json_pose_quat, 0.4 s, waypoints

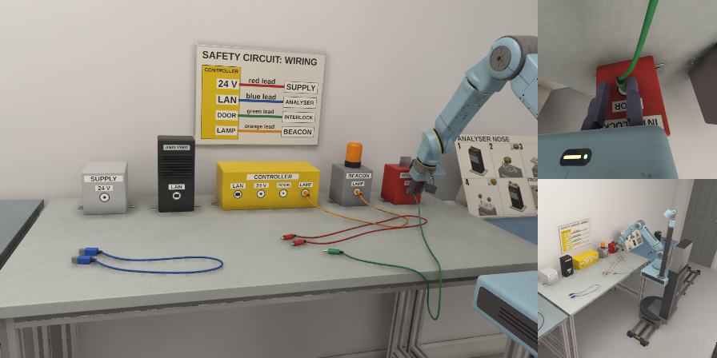R 677 47 879, 43 1 -90, -1 100 0, 26. Base. Camera -461 850 1230, 93 -26 -25, -26 -96 6
{"arm": {"position": [0.677, 0.047, 0.879], "rotation": [0.223, -0.003, 0.975, 0.003], "gripper": 0.026}, "base": [0.000, 0.000, 0.000]}

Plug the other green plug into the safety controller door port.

{"arm": {"position": [0.604, 0.104, 0.920], "rotation": [0.218, -0.143, 0.965, 0.037]}}
